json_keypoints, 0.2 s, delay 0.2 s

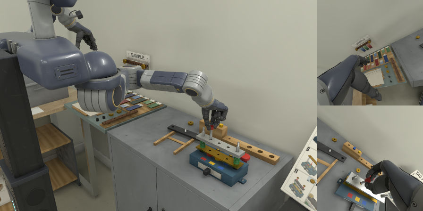R 480 -306 1080, 4 0 -100, 100 2 4, 10, tips 16 35 125, 24 60 125, 6 59 125, -10 43 56, -22 41 51. L 322 331 1303, 0 -1 -100, -97 -26 0, 96, tips 15 12 123, 21 -106 124, 4 -106 125, -13 -107 122, -28 -104 102. Base. Camera -254 -840 1555, 60 69 -40, 74 -67 -2
{"right": {"points": [474.7, -305.9, 1200.0, 465.0, -306.6, 1079.5, 494.8, -306.0, 1080.8], "thumb": [15.8, 34.8, 124.6], "index": [23.9, 60.4, 125.4], "middle": [6.1, 58.7, 125.4], "ring": [-10.0, 42.6, 55.6], "little": [-21.6, 41.4, 50.8]}, "left": {"points": [322.5, 331.8, 1422.8, 266.3, 315.8, 1303.0, 378.2, 346.1, 1302.5], "thumb": [15.0, 12.0, 123.1], "index": [21.1, -105.7, 124.2], "middle": [4.0, -106.2, 125.3], "ring": [-12.5, -106.9, 121.5], "little": [-28.1, -104.4, 102.2]}, "base": [0.0, 0.0, 0.000]}

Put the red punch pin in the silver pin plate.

{"right": {"points": [476.1, -305.9, 1171.2, 471.3, -306.5, 1050.9, 491.3, -306.1, 1051.8], "thumb": [16.0, 47.3, 120.5], "index": [22.7, 52.6, 122.5], "middle": [5.9, 52.5, 122.5], "ring": [-10.2, 42.9, 55.3], "little": [-21.2, 41.4, 50.8]}, "left": {"points": [322.8, 331.6, 1422.6, 266.6, 315.6, 1302.8, 378.5, 346.0, 1302.4]}, "base": [0.0, -0.1, 0.000]}
